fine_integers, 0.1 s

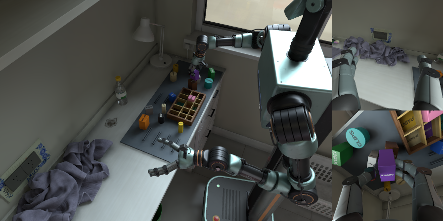R 407 -532 149, 11 -9 -99, 67 74 0, 29, tips 0 -24 145, 12 21 146, -12 22 146. L 481 246 355, 98 0 -19, 0 -100 0, 126, tips 0 75 145, 12 -74 147, -12 -74 147. Base. Camera 337 761 1210, 13 -65 -74, -98 -19 -1
40657,-53199,14882,10851,28034,-712,2883,0,-2442,14534,1151,2137,14649,-1152,2166,14626,48142,24603,35454,24235,-11,19951,12610,0,7515,14544,1152,-7409,14653,-1151,-7409,14653,0,0,0

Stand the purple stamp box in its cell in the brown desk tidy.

42317,-48180,14648,8235,28889,-514,1396,0,-1458,14245,1152,1282,14374,-1152,1402,14425,48138,24618,35439,24219,-2,19946,12610,0,7516,14543,1152,-7410,14652,-1151,-7410,14652,-3,-4,-1
